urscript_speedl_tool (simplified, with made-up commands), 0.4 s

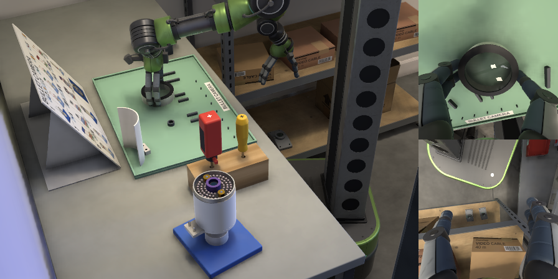R 210 1246 1882, -6 99 -15, -91 -12 -39, 126, tips 0 -75 146, 12 74 147, -12 74 147. L -199 1010 1472, 0 100 -1, 11 1 99, 91, tips 0 55 145, 12 -53 147, -12 -53 147. Base. Camera 1902, -3 63 77, 100 4 0

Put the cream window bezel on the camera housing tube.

right: speedl(in_tool([0.000, 0.000, 0.000, 0.00, 0.00, 0.00]), a=5)
right: rq_move(0)
right: set_thumb([0.000, 0.000, 0.000])
right: set_index([0.000, 0.000, 0.000])
right: set_middle([0.000, 0.000, 0.000])
left: speedl(in_tool([0.000, 0.000, -0.018, 0.00, 0.00, 0.00]), a=5)
left: rq_move(100)
left: set_thumb([0.000, 0.000, 0.000])
left: set_index([0.000, 0.000, 0.000])
left: set_middle([0.000, 0.000, 0.000])
set_base([0.000, 0.000, 0.000])
